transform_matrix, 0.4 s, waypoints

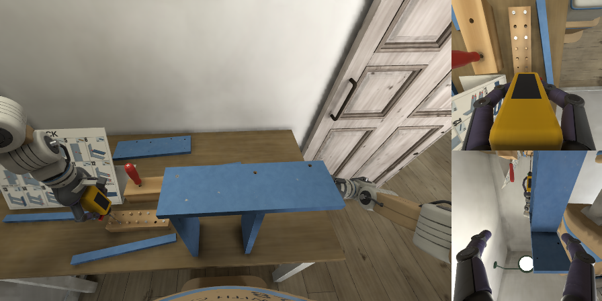R 373 -234 203, -3 96 28, -100 -3 0, 123, tips 0 -70 146, 0 69 146. L 337 352 177, 0 -3 -100, -100 -1 0, 35, tips 0 25 145, 0 -26 146. Base. Camera 95 -3 675, 66 -2 -75, -4 -100 0
right matrix: -0.012 -0.999 -0.032 0.373 0.278 -0.034 0.960 -0.234 -0.960 0.003 0.279 0.203; gripper: 0.123; thumb: 0.000 -0.070 0.146; index: 0.000 0.069 0.146
left matrix: 0.008 -1.000 0.003 0.337 -1.000 -0.008 -0.029 0.352 0.029 -0.003 -1.000 0.177; gripper: 0.035; thumb: 0.000 0.025 0.145; index: 0.000 -0.026 0.146
base: 0.000 0.000 0.000

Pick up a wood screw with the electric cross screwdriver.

right matrix: -0.012 -0.999 -0.031 0.373 0.277 -0.033 0.960 -0.234 -0.961 0.003 0.277 0.202; thumb: 0.000 -0.071 0.146; index: 0.000 0.070 0.147
left matrix: 0.007 -1.000 0.010 0.337 -1.000 -0.008 -0.022 0.352 0.022 -0.010 -1.000 0.191; gripper: 0.020; thumb: 0.000 -0.013 0.126; index: 0.000 0.026 0.113
